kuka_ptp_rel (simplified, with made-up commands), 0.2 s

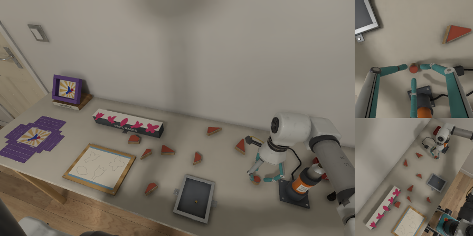R joints 1 110 11 92 -70 85 -124, 522 -491 48, 0 1 -100, 64 -76 0, 43, tips 0 -28 200, 24 14 200, -24 14 200. Torso joints 153. Base. Camera 122 -298 721, 67 22 -71, 27 -96 -4

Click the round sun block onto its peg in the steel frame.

PTP_REL {A1 -0.49, A2 -0.41, A3 -0.28, A4 0.30, A5 -0.47, A6 -0.81, A7 0.13}
GRIP(42.8)
